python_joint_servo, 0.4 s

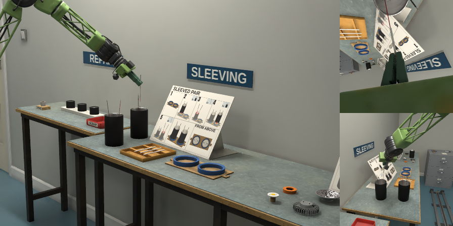R joints -11 25 106 -74 20 100, 926 88 274, 70 -20 -68, 37 92 10, 4. Torso joints 514. Base. Camera 835 -2252 627, 10 97 -21, 100 -10 1
arm.servo_j([-0.193, 0.430, 1.849, -1.291, 0.354, 1.752])
arm.gripper.move(0.004)
torso.move(0.514)
base.move(0.000, 0.000, 0.000)

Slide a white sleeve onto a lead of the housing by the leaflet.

arm.servo_j([-0.194, 0.439, 1.861, -1.346, 0.348, 1.813])
arm.gripper.move(0.000)
